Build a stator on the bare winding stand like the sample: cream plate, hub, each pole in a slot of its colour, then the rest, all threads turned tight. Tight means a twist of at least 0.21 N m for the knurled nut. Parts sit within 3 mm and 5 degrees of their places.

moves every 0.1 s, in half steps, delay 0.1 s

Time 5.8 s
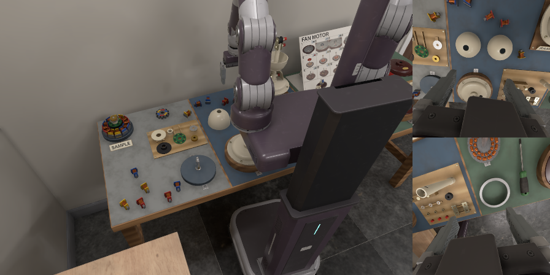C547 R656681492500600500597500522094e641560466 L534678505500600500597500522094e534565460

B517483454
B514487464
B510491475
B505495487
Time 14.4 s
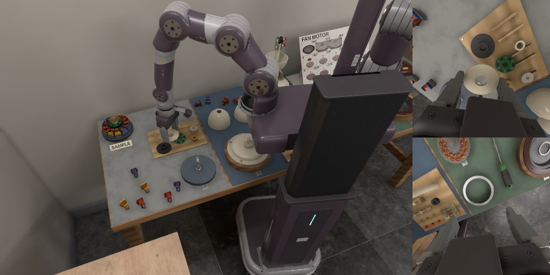C547 R672681490500600500600500508094e656560467 L464713453499600500542500591067e483590450

L572500421
Re499500498 L567498425e496490440
Re499500496 L552498440e490494449
Re499500496 L535498458500500500500e497498463
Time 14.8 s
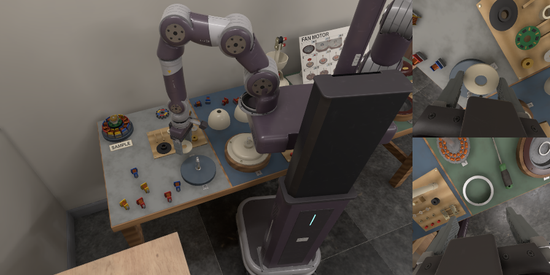C547 R672681490500600501600500508094e656560467 L478713437500600500542500591067e484587438

L521500479
hold
hold
hold
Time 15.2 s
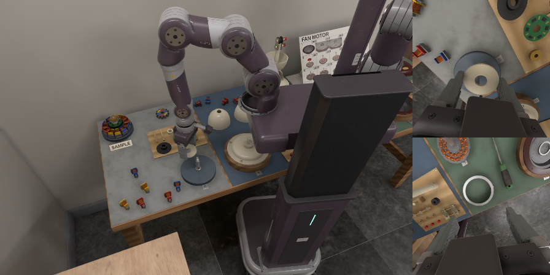C547 R672681490500600501600500508094e655560466 L482713433499600500542500591067e484586433

L516500491
L531500480
L542502474
L544508474
